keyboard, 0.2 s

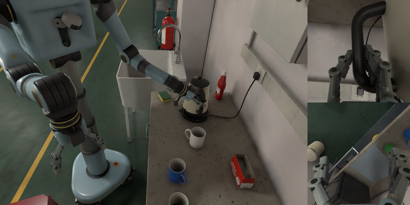R -203 470 332, 0 100 0, 72 0 69, 104. L 285 709 864, 82 58 -4, 3 4 100, 20. Camera 894, 0 63 78, 100 0 0

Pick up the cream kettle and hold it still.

L> x20
